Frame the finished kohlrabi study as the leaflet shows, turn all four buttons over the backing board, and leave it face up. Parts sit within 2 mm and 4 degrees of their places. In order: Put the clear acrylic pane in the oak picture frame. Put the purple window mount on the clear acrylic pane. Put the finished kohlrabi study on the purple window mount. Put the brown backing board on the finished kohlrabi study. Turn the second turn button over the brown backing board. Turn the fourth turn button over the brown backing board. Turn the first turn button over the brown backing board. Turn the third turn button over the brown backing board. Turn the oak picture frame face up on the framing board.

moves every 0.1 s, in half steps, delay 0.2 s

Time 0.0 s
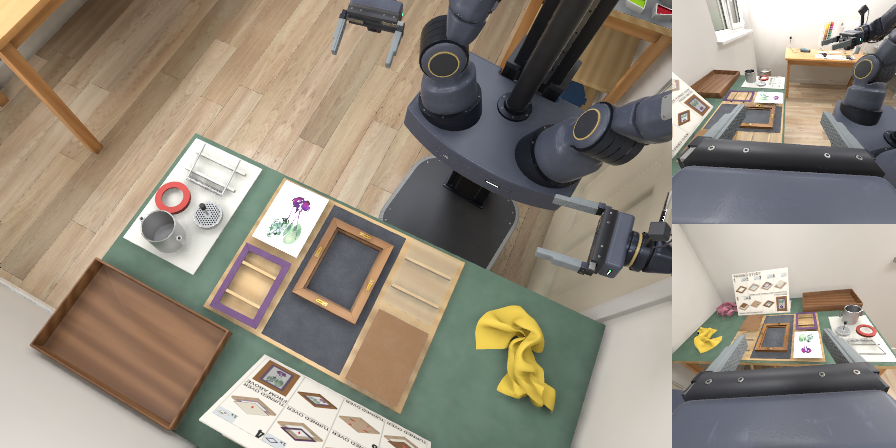C568 R512695421468528410406505535110e586629451 L595698326413524544546505589110e664631355

hold
B501496501
B505486505
L496498502 B510473511
B514461516
R491502504 B517452518
B520445521
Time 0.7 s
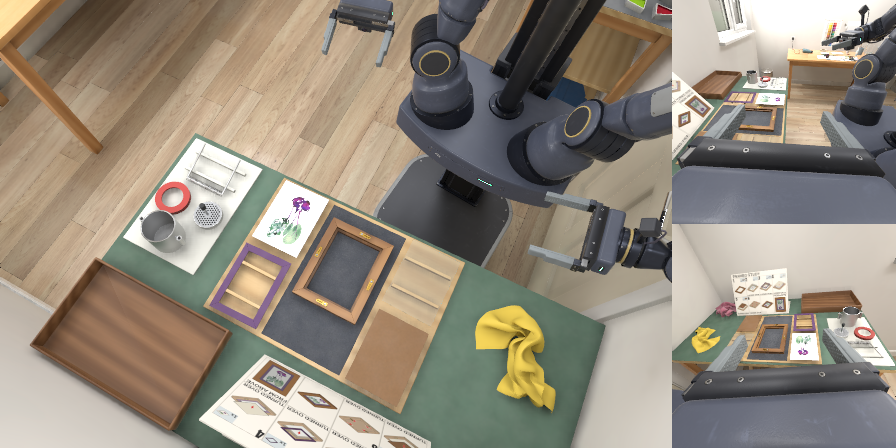C568 R502695421470528409406505532110e574628453 L587698329412524541544505590110e656631360

B521443522
B521444522
B519448521
B516456517
B513466513
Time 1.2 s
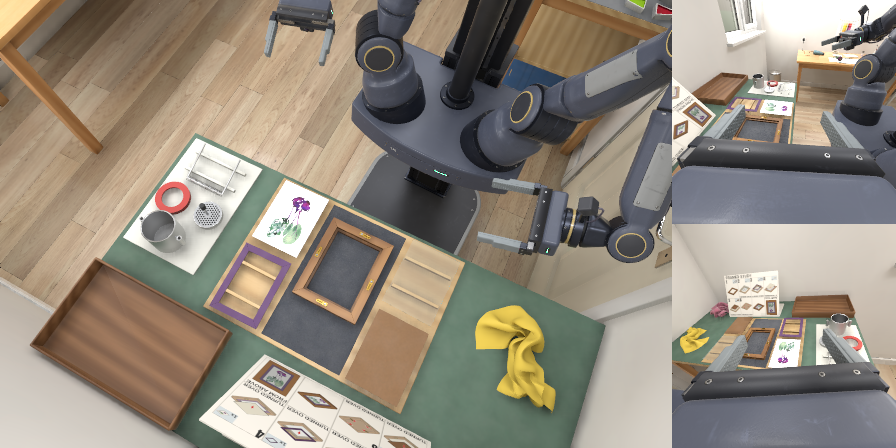C568 R471695421478528407403505525110e542629458 L564698335409524534536505593110e630631371

B508479508
hold
hold
hold
hold
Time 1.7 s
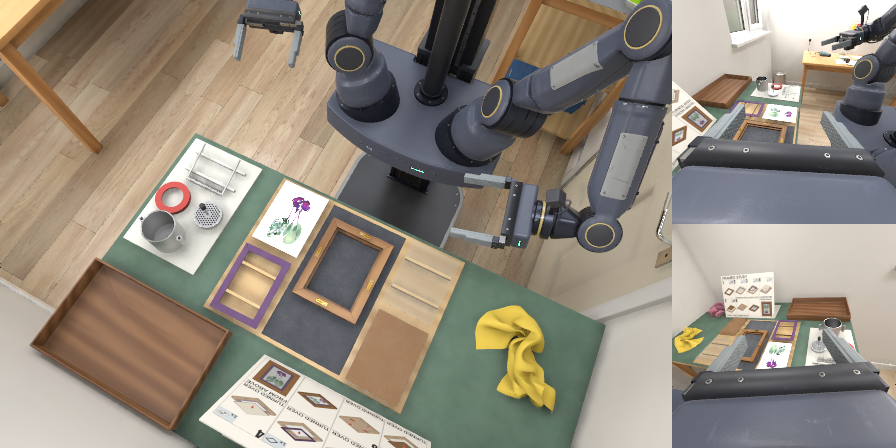C568 R462695420480528406403505522110e531629459 L556698336408524532534505594110e621631375

hold
hold
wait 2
R499502502 L499502502
R499512502e500512500 L499510502e500512500
R500524500e503526499 L500522500e500524500
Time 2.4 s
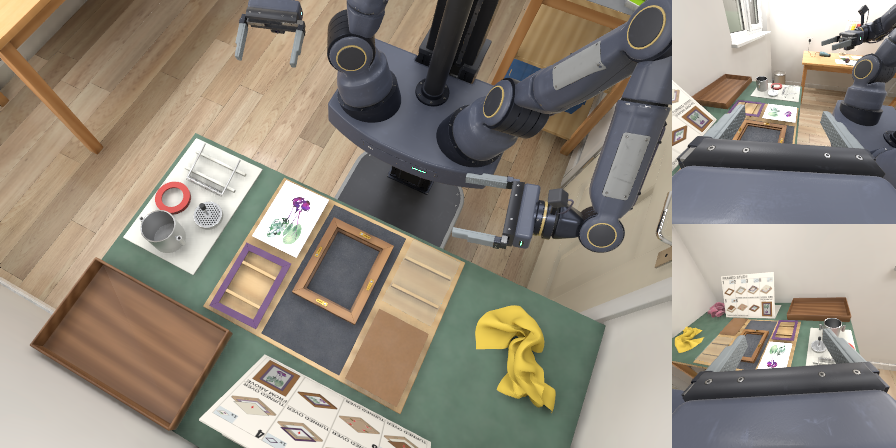C568 R462695420480528406403505522110e531628459 L556698337408524532534505594110e621631375

R500532500e504538500 L502532501e501536503
R499540502e500540500 L501542503e501540498
R501552503e490540501 L499552502e500544493
R502552501e490540501 L500550500e498544492
R500544500e497540501 L500542500e499542497
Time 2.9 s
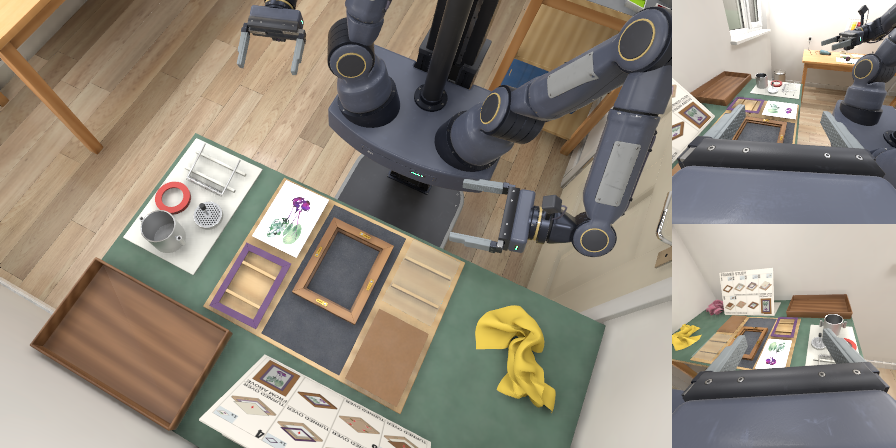C568 R462704420480528406403505522110e530637459 L556707337408524532534505594110e621641374

R499540502e500540500 L499538502e500540500
R499540502e500542500 L499542502e500542500
R499542502e500542500 L499542502e500542500
R499542502e500542500 L500542500e500542500
R499542502e500542500 L502542501e500542500
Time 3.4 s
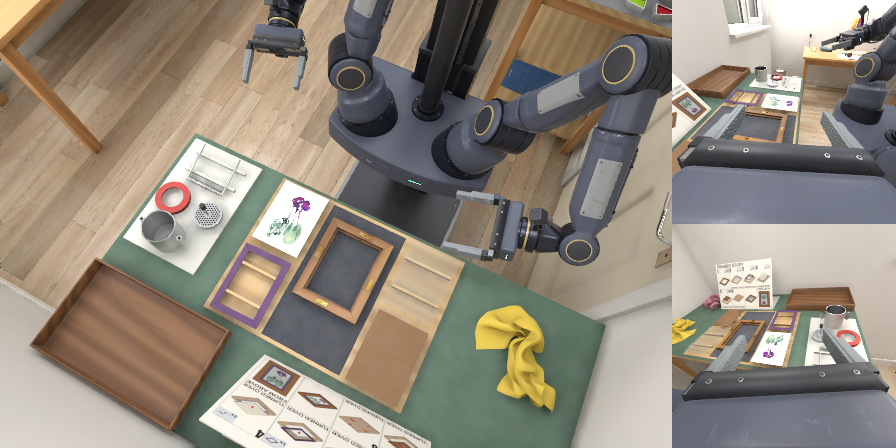C568 R462716420480528406403505522110e529649459 L556719337408524532534505594110e621652373

R500540500e503544499 L501538503e501542503
R500542500e500542500 L499540502e499542502
R501542503e500542500 L499540502e500542500
R501538503e503542499 L500538500e502542501
R500536500e504542498 L502538501e501540503
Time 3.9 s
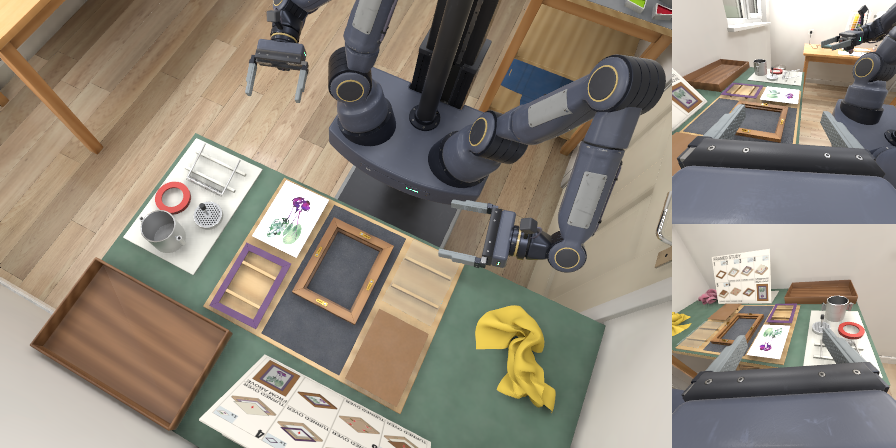C568 R462728420480528406403505522110e529660460 L556731337408524532534505594110e621664373

R500542500e500542500 L500542500e500542500
R499542502e500542500 L499542502e500542500
R499538502e504544500 L499536502e501540503
R500528500e514544497 L500526500e501538510
R502518501e511532497 L500518500e500526507
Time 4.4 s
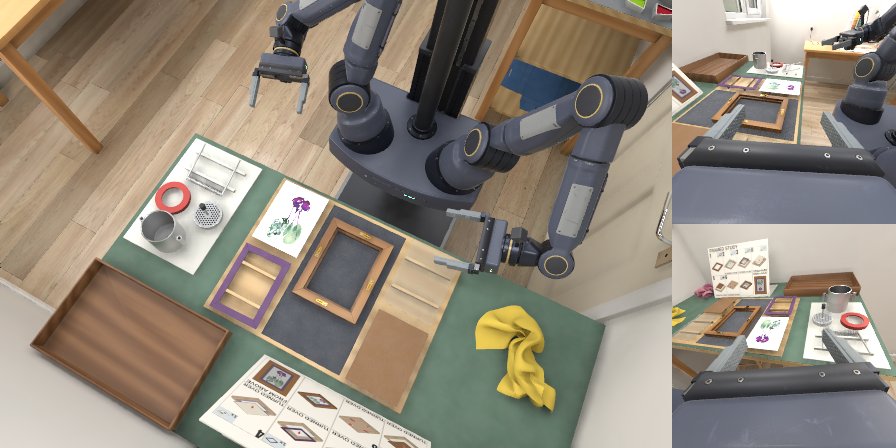C568 R462739420480528406403505522110e530672459 L556742337408524532534505594110e621675374

hold
hold
hold
hold
hold
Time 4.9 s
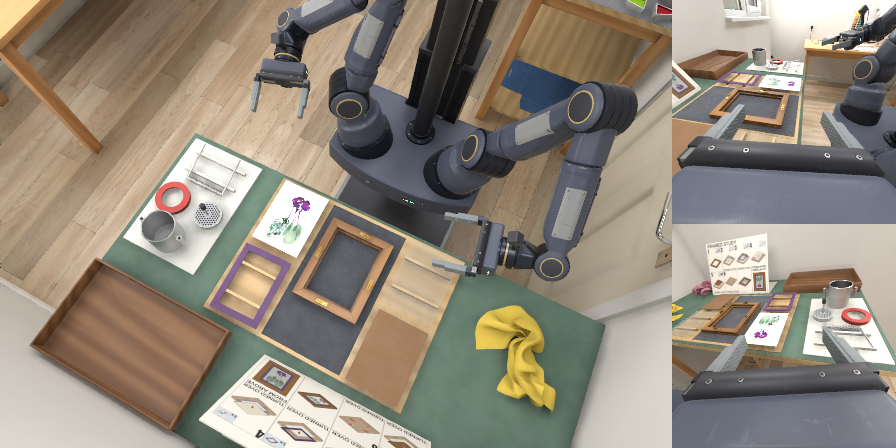C568 R462742420480528406403505522110e531675459 L556745336408524532534505594110e621678375

R514500485500500500460
R525500470500500500460
R519500476500500500460e541518517
Re531522546
Re525524559
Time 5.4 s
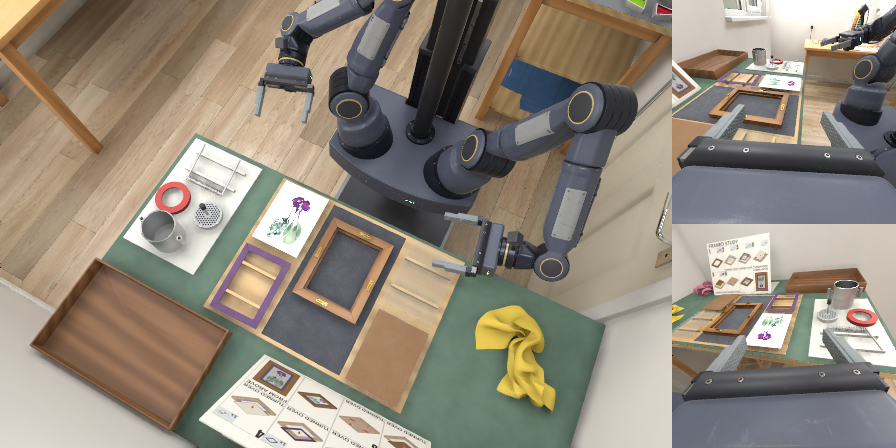C568 R465742415480528406403505522110e538678460 L556745336408524532534505594110e621678375

R501500503500500500460e524526561
R499500502500500500460e521528562
R499500502502500501460e519532562
R499500502502500501460e519534562
R500500500500502500461e515536560
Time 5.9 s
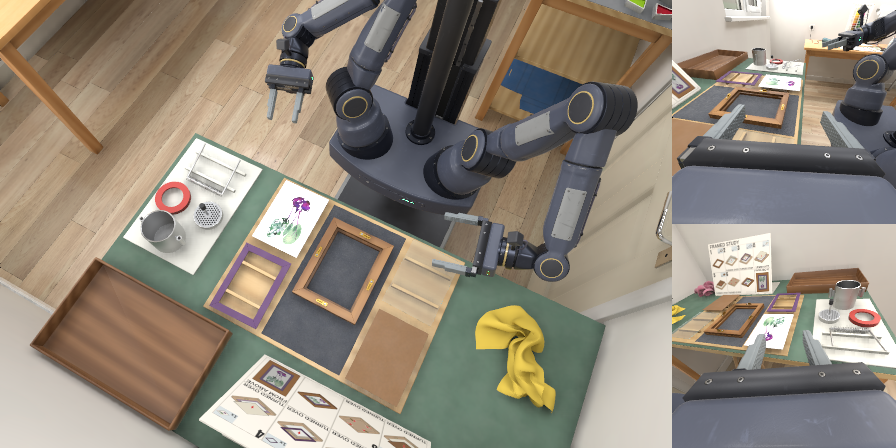C568 R465742415481528406402505522038e543685477 L556745336408524532534505594110e621678375

R500500500e511540560
Re507542558 L499500502500500500460
R517502480507496511500e518540541 L502500497500500500460
R541506450516488528500e533534519 L505500491500500500460
R560510431528480547500e537532508 L507504484489504498460
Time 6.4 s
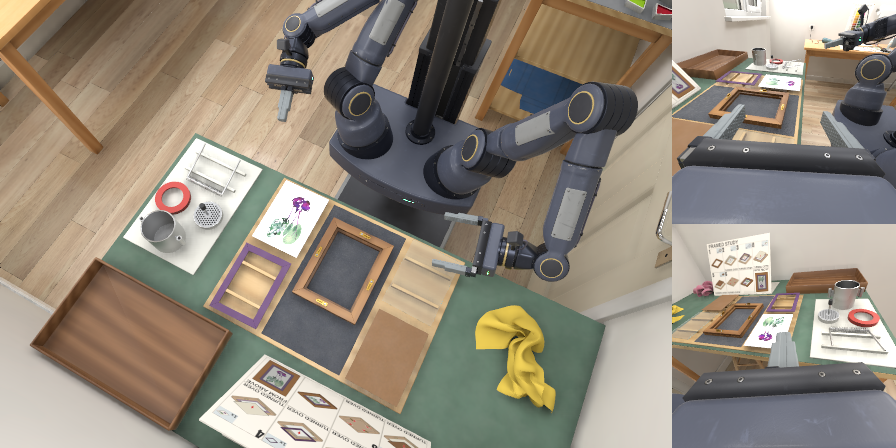C568 R467742414480529406402502521000e547696492 L556745336408524532534505594102e621678374

R563512426536472561500e526528511 L510508480476508497460
R567516423538464569500e505516515 L512514477460514497460
R567518423537460566500 L512518477451518496460
R567518423537456566500 L512520477448522494462
R567518423536452565500 L513520478448524494500
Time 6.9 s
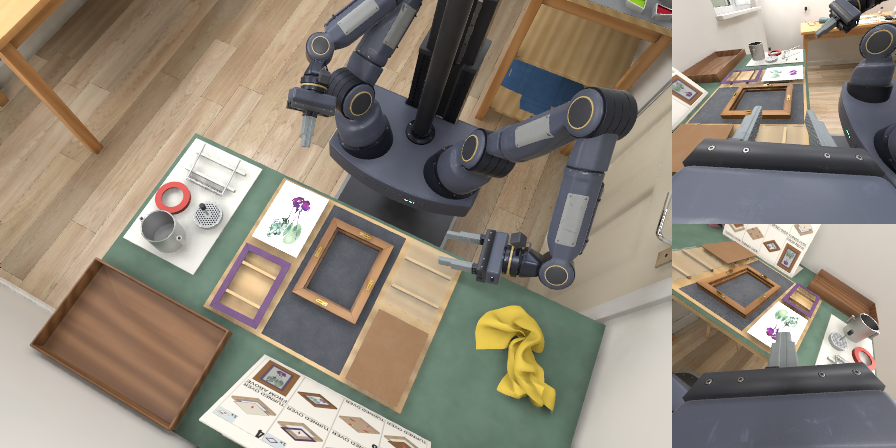C568 R483746394483548414415449488000e550700494 L559748331412534533543528586048e621679372

R568518424536448561500 L513522478448526494500
R567518426535446558500 L512524479450528494500
R567520426534444555500 L512524479452530495500
R567520426534440553500 L511524481452534495500
R568520424533434550500 L512526479452536495500
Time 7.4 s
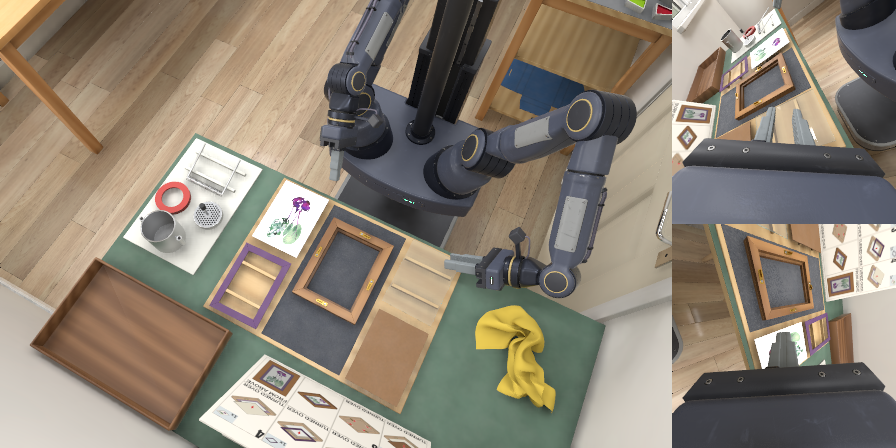C568 R501751373487567427472427438000e540687483 L563754325423554533563559550024e620679370

R566522428532434547500 L511526481455536494500
R566522428532432544500e496472393 L512526484457538493500
R567524426531428542500e503480390 L511528486457540493500
R564526428529426538500 L511528486462540494500
R563528430528426535500 L511528490463542492500
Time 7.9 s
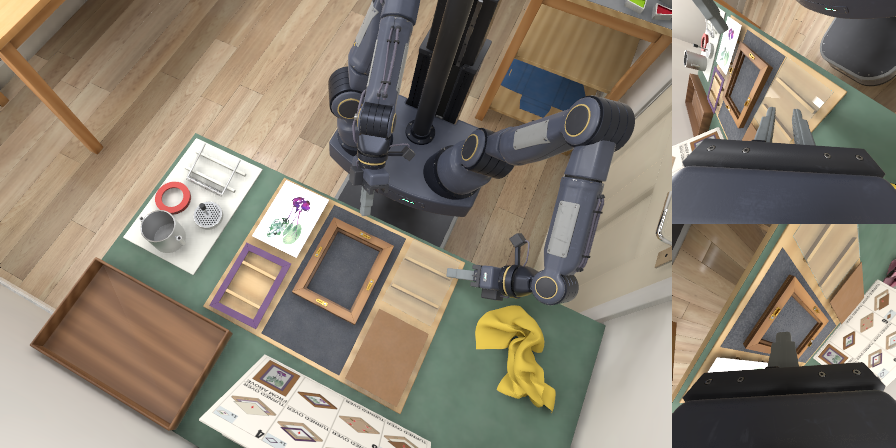C568 R519758353492583445546454424000e538677455 L566762319437572531575566497024e619680367

R558530434524436526500 L508528491469538493500
R550532444516456516500 L507524492477528496500
R542530453509474508500 L505520496488518497500
R529528466503490502500 L503514499496506500500
R516518481 L500508500
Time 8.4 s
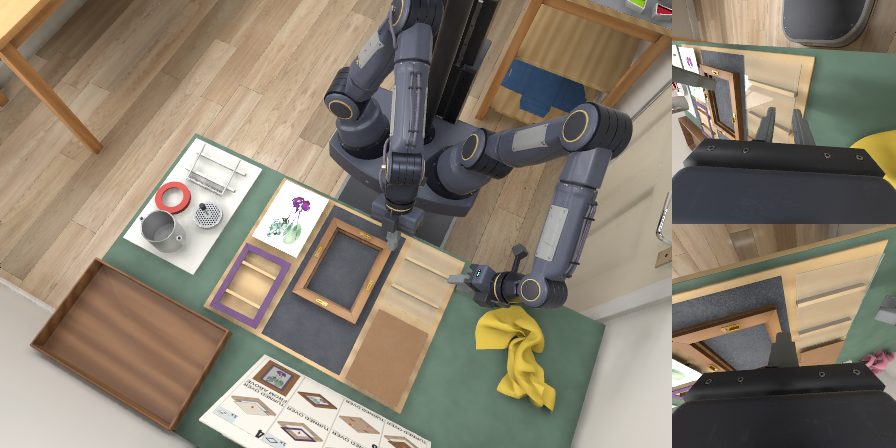C568 R534766336496591459585481450000e541679431 L569769316450582529571558460024e618681364

R506506494
hold
R499498502
hold
hold
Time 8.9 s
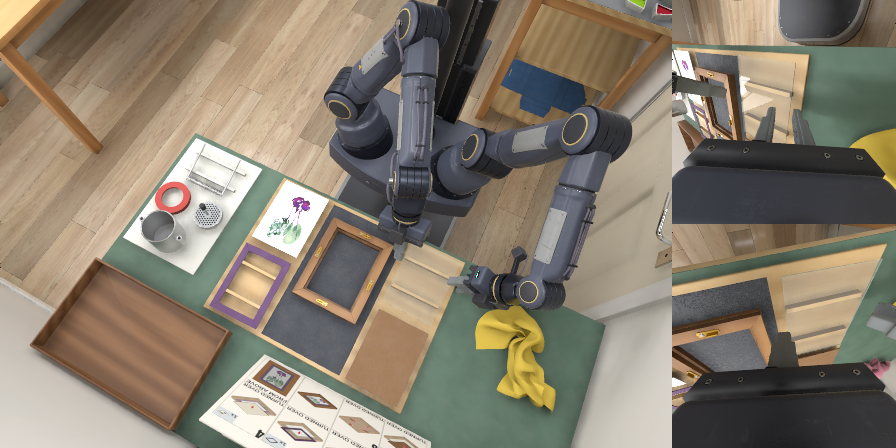C568 R536769333497591459585481451000e543681428 L569770316450582529571558460024e618682363

R498498503 L498498503
R498496503 L499496506
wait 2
L499498502
hold
R498502503 L499502502
R499516502 L496510502
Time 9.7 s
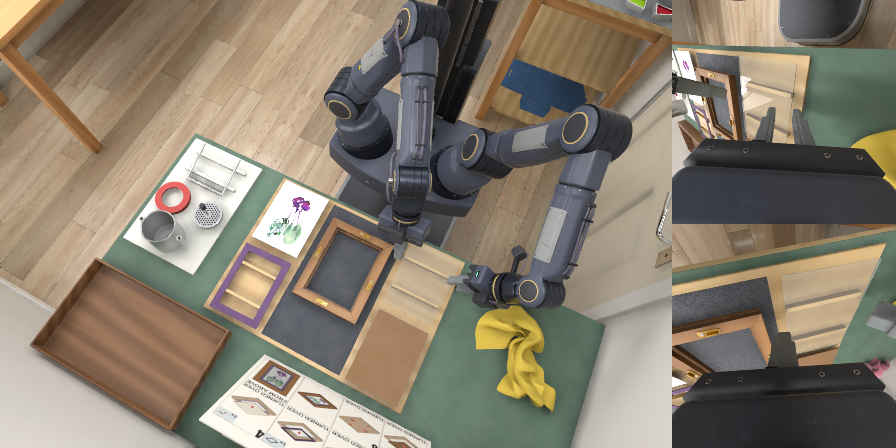C568 R536769333497591459585481451000e543681428 L569770316450582529571558460024e618681364

R499528502 L492516505
R500532500 L491520504
R502528501 L492518505
R502524501 L492516505
R501516503 L494510506498500499500
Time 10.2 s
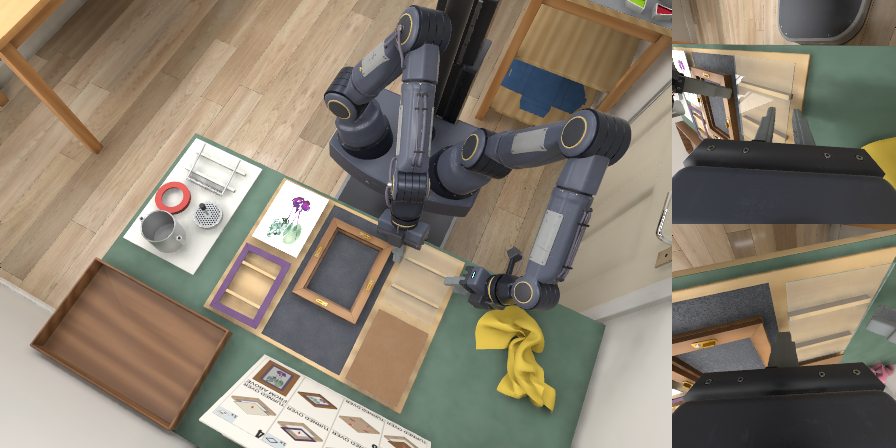C568 R536775333497591459585481451000e544682425 L567774317450582529571558460024e617682362

R499506502 L490504508
L488500509
L489498507
L492496505502500501500
L495490504503500507500
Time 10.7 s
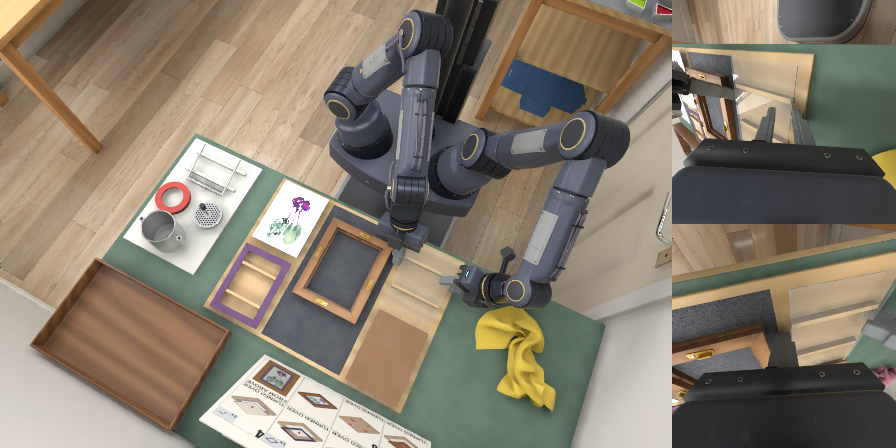C568 R536778333497591459585481451000e544683423 L565776318450582528571557459024e616682361

L495484504506500513500
L495474504513500522500
L494466506517500526500
L491460507518500529500
L488458509518500532500
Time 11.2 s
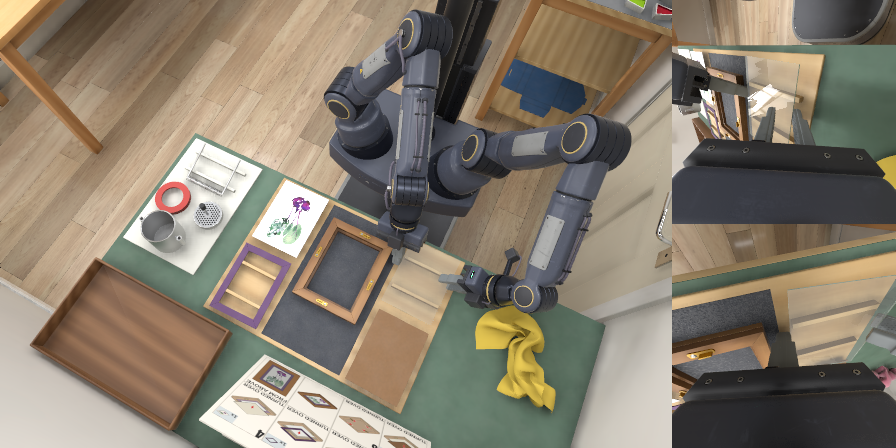C568 R536778333497591459585481451000e544683423 L564771319439571535562570465024e618684359

L488462509517500531500
L489470507513500524500
L494482506508500514500
hold
hold
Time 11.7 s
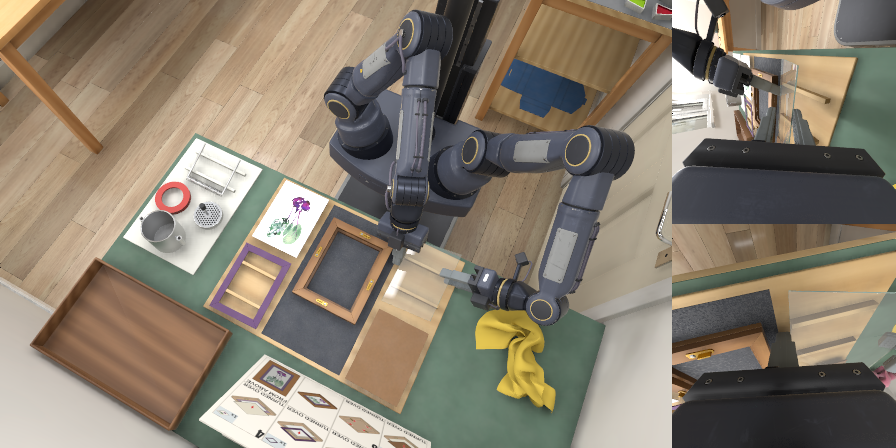C568 R536778333497591459585481451000e544683423 L561763320425550543544586475024e619686356

L498500503498500499476
hold
L499498502500500500500
hold
hold
hold
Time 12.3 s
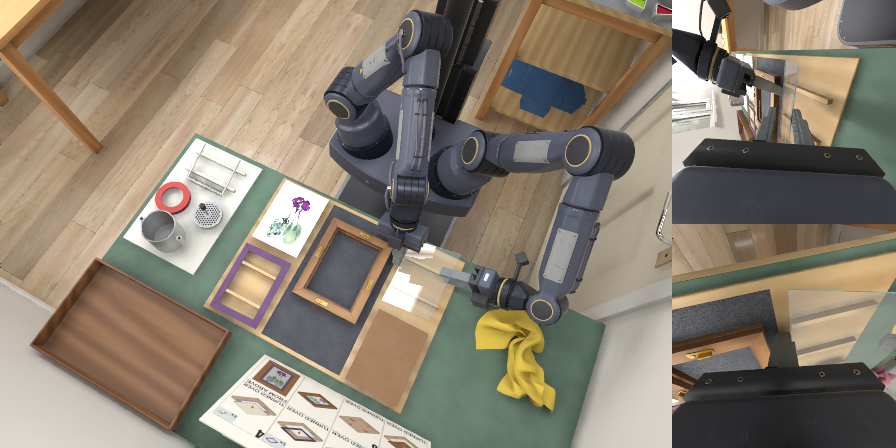C568 R536778333497591459585481451000e544683423 L561763320425550543544587475009e619686356

hold
hold
R492468505499504495500 L498492503
R482438510500506488500 L495482504
R458426519500510484500e439466536 L487470506498500499500
R434434528500512484500 L475462506498500496500
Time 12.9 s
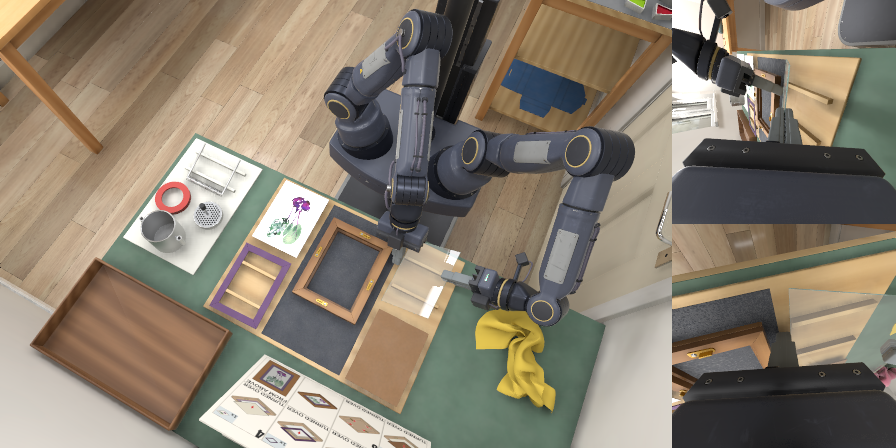C568 R535773333498591459584479450000e541680427 L561762320425550543544587476001e619686357

R417446534501512482500 L454458510
R409458536501512482500 L435458515498500496500
R403470538501512482500 L422470518
R402478539501512482500 L419480519498498499500
R405484539501512482500e420492529 L418488516497498498500
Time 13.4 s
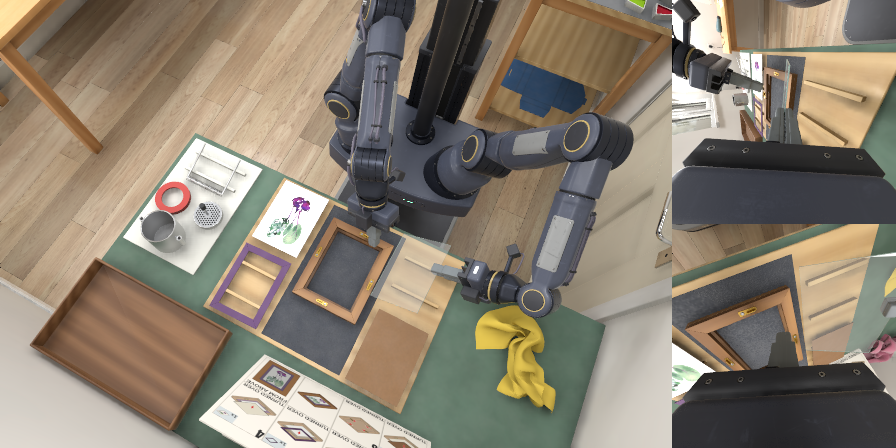C568 R515759341509591459573466441000e520673437 L549752322426553542546585474001e617682361

R402488539501512482500 L417494518498498496500
R402492539501512482500 L417500518499498497500
R399494540501512482500 L417504518498498499500
R405496539500512484500 L428508515497498498500
R410498537500512484500 L441512514
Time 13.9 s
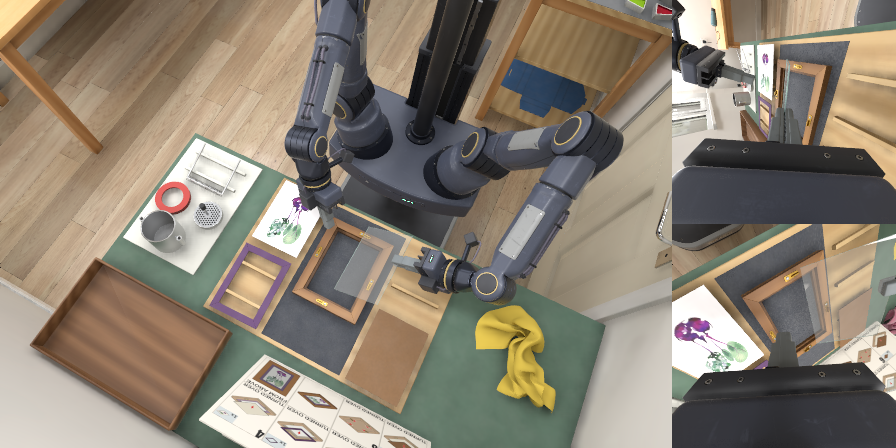C568 R489755351521589458559455433000e500672444 L527751327427556540549583474001e611683358

R421498532501510487500 L454514510498500499500
R439500524502508489500 L470514508498500499500
R466500515e501500479 L486510503
hold
R502498501500500500500
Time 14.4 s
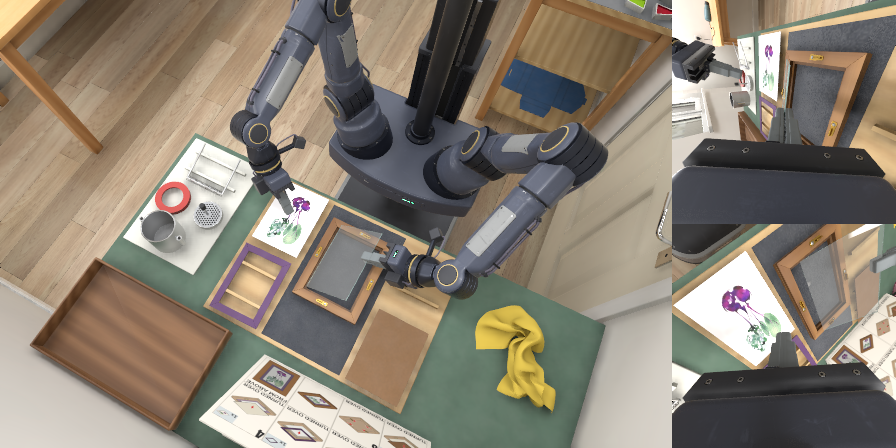C568 R468755359528586457546448428000e495673442 L514755329428558539551582472001e606684354

R502498501
hold
hold
R502498501
R503498499 L502500501
hold
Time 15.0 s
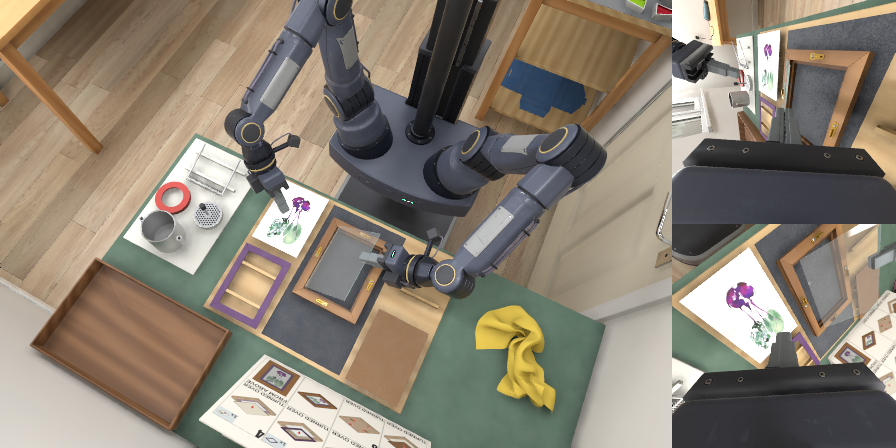C568 R468755359528586457546448428000e495673441 L514755329428558539551582472001e606684354

hold
R501500503
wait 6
L501504503500498500500
L498510503
L497514505499498502500
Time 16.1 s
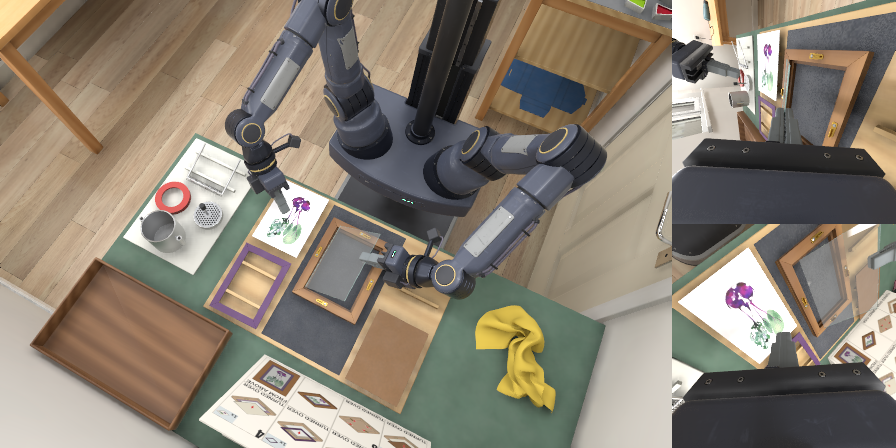C568 R468755359528586457546448428000e495673441 L514755329428558539551582473001e606684354

L497514505499498502500
L498512503
L498510503
L498508503
L498504503
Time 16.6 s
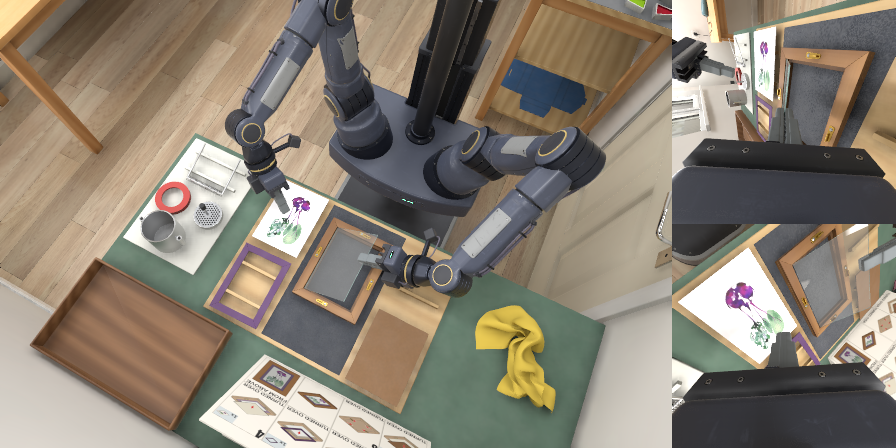C568 R468755359528586457546448428000e495673441 L513759330427557538551582473001e605685353

L499502502
hold
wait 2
L501498503500500500521
hold
hold
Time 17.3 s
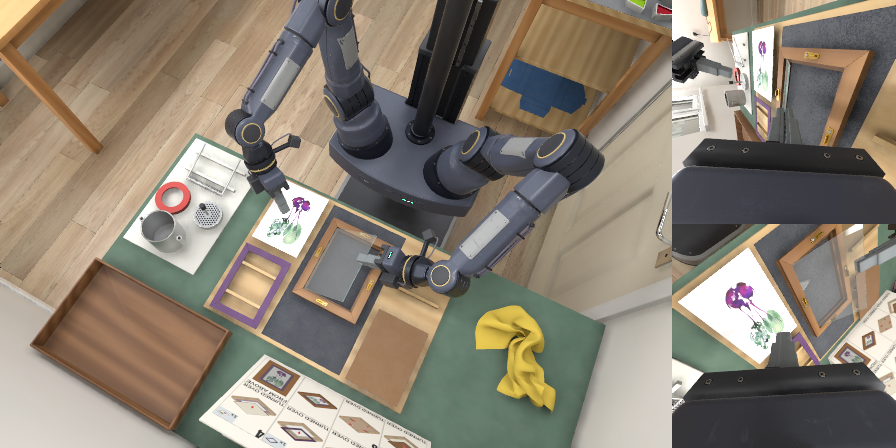C568 R468755359528586457546448428000e495673441 L512760330427557538551582473001e605685352

hold
hold
hold
L504506500498500496500
L508520498496502488500
L509528496492502482500
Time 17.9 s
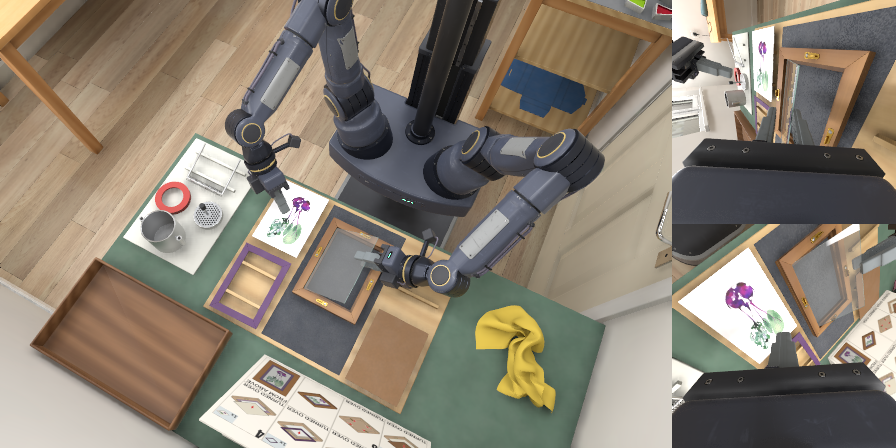C568 R468755359528586457546448428000e495673441 L512760330427558537551582473022e605685352

L510530494489502479500
L509530496487500476500
L509528496487500476500
L507522500487500478500
L505518499489500479500
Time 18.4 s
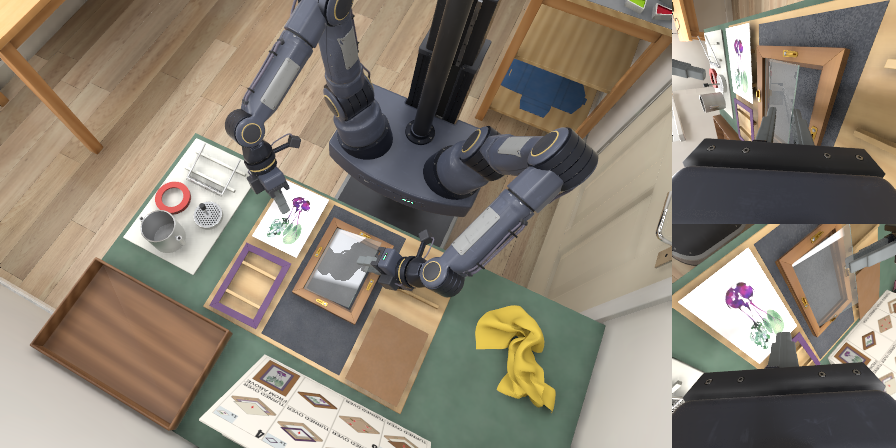C568 R468755359528586457546448428000e495673441 L515768329440573532564568466022e600684353

L505510499492500486500
L507504500
L511500497
L512498496
L512496496
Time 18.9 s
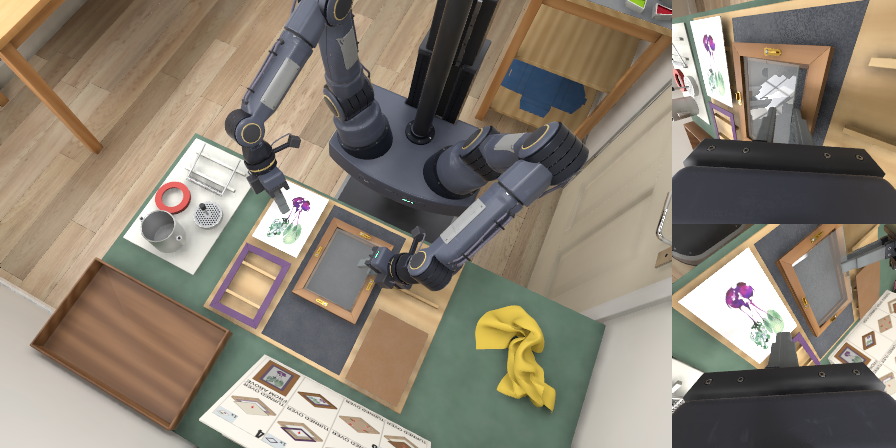C568 R468755359528586457546448428000e495673441 L516772328450582527572557461022e598683355

L512496496
L513494494
L512492496
L508492498
L504494500
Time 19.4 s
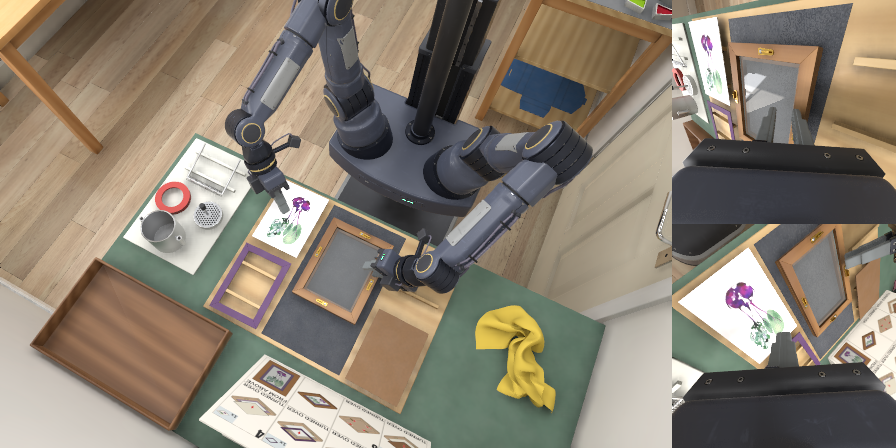C568 R468755359528586457546448428000e495673441 L519771326449582527572557461022e600683355

hold
hold
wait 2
R499494502499500502500
R496490502498500503500
R492484502497500505500
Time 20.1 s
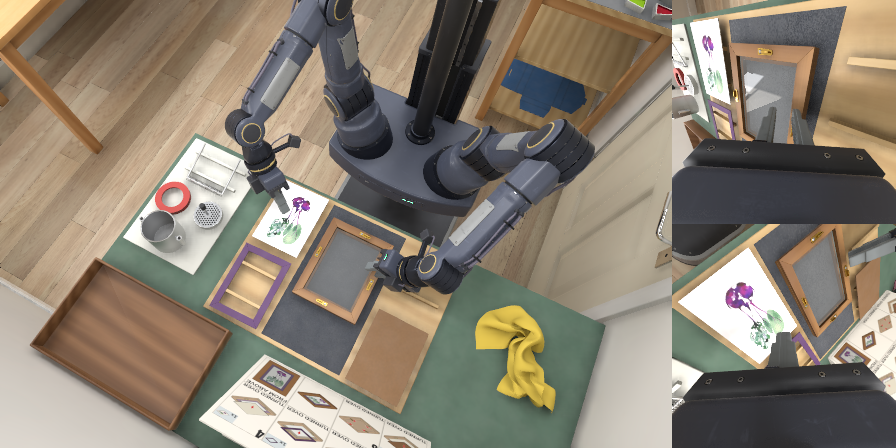C568 R468755359528586457546448428000e495673442 L520770326450582527572557461022e600683356

R490480501494498506500
R486474501493498508500e500500516
R483470501492498509500e500500519
R480466502491498511500e497502524
R475464504491498511500e490504529
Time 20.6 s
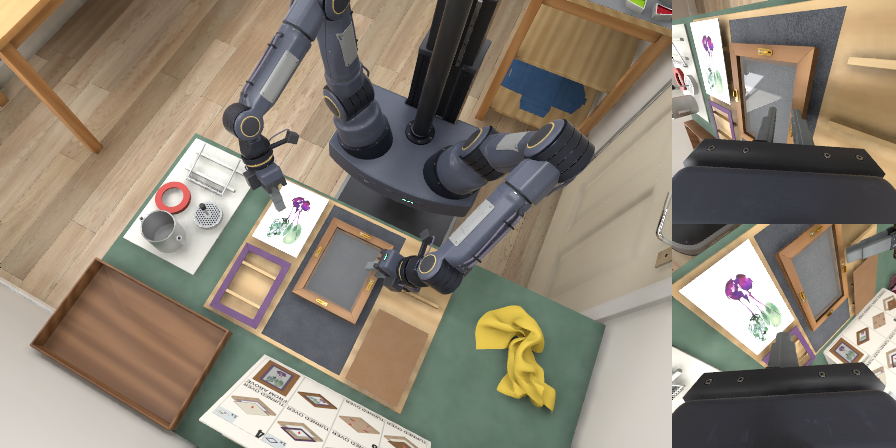C568 R464750359524585453550448431000e494673447 L520770326450582527572557461022e600683356

R470462503490498513500e486504531
R467462504490500513500e483506532
R466462503490500513500e477508531
R462466501490498513500e471510529
R461470500490498513500e466512526
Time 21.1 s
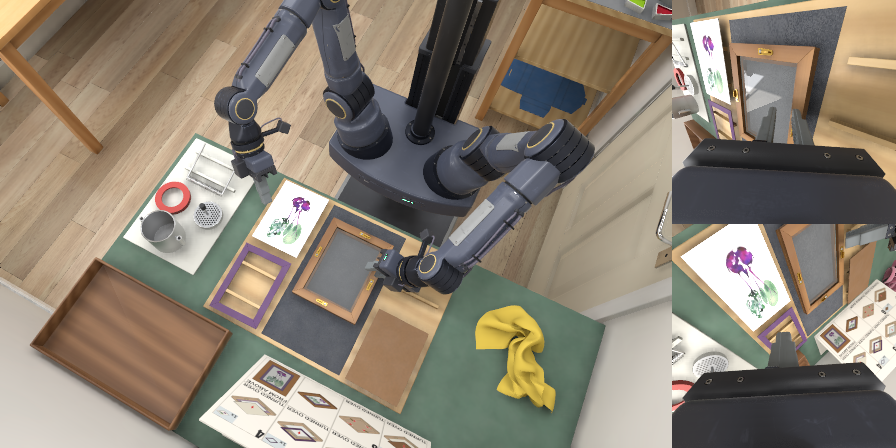C568 R456740360515583446557448436000e490674455 L520770326450582527572557461022e600683356

R459476499491500511500
R458482496492498509500e458516517
R456492492495498509500e448520513
R457500486497498510500e447520503
R457508482497498510500e450520494
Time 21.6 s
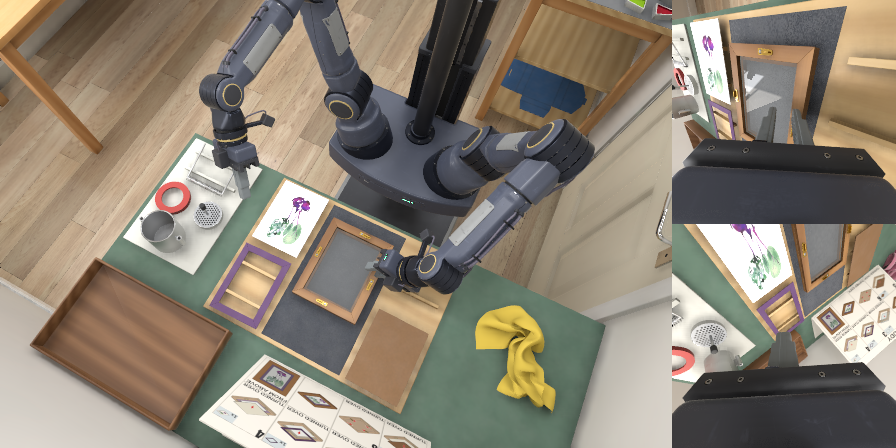C568 R445734359508579440563449441000e479678460 L520770326450582527572557461022e600683356

R460516476499498509500e452520483
R466522471503496511500e454518475
R469528465504496512500e457518467
R474534461506494513500e461516460
R480536460506494513500e469516454
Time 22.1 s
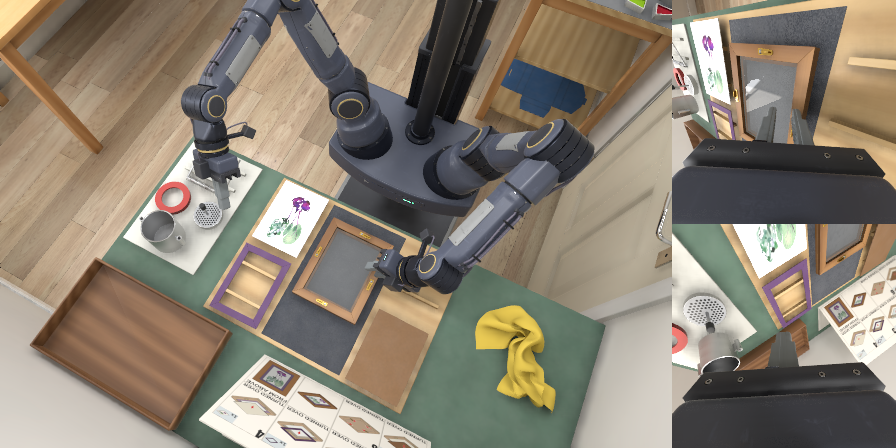C568 R434738352503580440569455443000e466683455 L520770326450582527572557461022e600683356

R484538456508494514500e474514450
R490538454509492517500e479512446
R494534455509492517500e487510443
R498534457510492518500e494510443
R500528458509492520500e498508445
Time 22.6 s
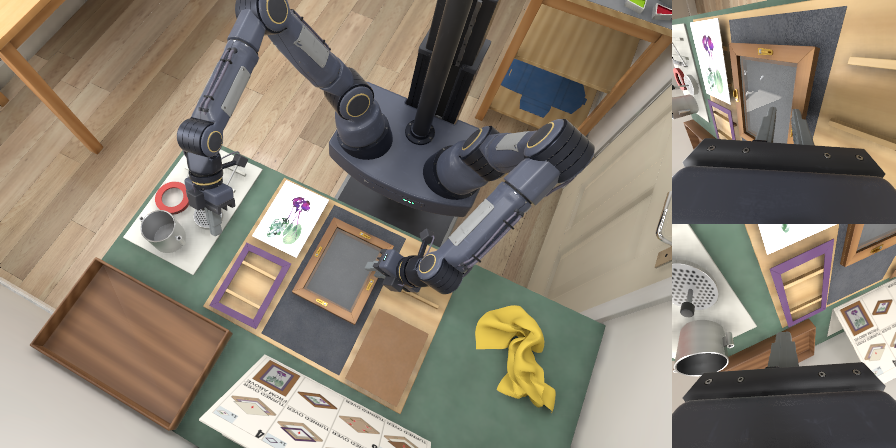C568 R429749340496584446578469446000e460687442 L520770326450582527572557461022e600683356

R503524460508492518500e503506448
R506522462508492518500e506504450
R506518466507492516500e509504454
R507512469505494515500e510504459
R506510474505494515500e512504465
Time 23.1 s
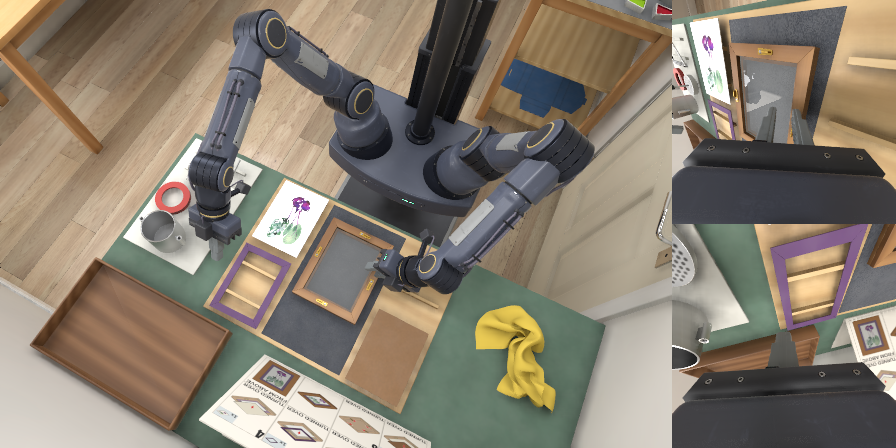C568 R429756328486587453586487450000e461688428 L520770326450582527572557461022e600683356

R506506478503494514500e510502471
R506504482503496511500e509500477
R504502489503498507500e506502482
R503500495501498503500e504502489
Re502500497
